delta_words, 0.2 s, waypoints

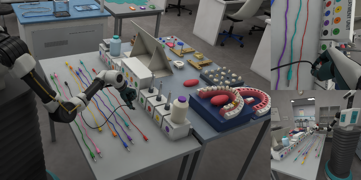R 59 930 1189, 44 83 -36, 25 27 93, 2, tips 15 35 124, 16 59 126, 6 45 63, -10 43 56, -22 42 51. Base. Camera 1022, 5 57 82, 100 -9 0

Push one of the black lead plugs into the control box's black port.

R near 2 tipaway 1 close 2t501512496i502489496m500500500r501499500l500500500 B523504509
